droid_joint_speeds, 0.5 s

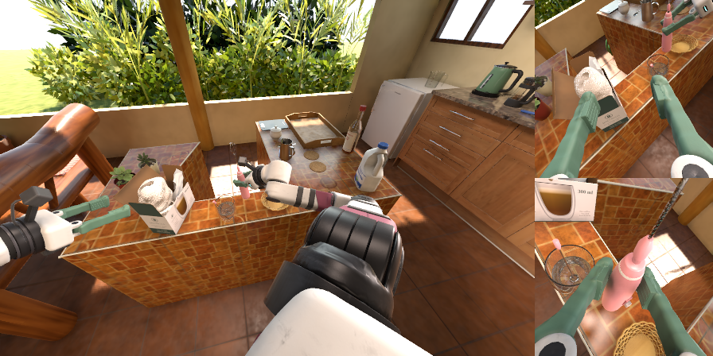R joints -12 56 120 26 -46 28, 460 -445 194, 82 -5 -57, 1 -99 10, 27. L joints 56 2 59 -115 78 122, 558 -96 321, 15 -89 -42, -99 -17 0, 62. Torso joints 755. Camera 96 -71 660, 40 -63 -67, -84 -54 0

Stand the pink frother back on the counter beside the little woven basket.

[-0.11, -0.27, -0.31, -0.04, 0.31, -0.08, 1.00, 0.00, 0.00, 0.00, 0.00, 0.00, 0.00, 0.38, 0.000]
